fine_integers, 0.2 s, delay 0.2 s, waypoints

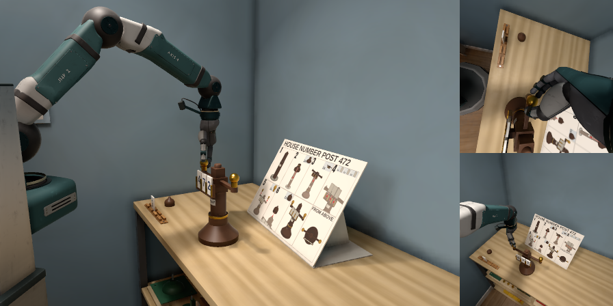R 435 -349 1039, -60 -5 -80, 79 6 -60, 30, tips 15 24 124, 24 69 125, 7 69 125. Base. Camera -612 -610 1278, 97 16 -19, 17 -99 0
43486,-34939,103931,-17820,-19287,6456,3013,1467,2391,12429,2403,6874,12523,665,6934,12473,0,0,0

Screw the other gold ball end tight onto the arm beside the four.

43396,-34797,104050,-12869,-23979,8036,2913,1475,2420,12426,2401,6860,12519,627,6907,12469,7,0,5
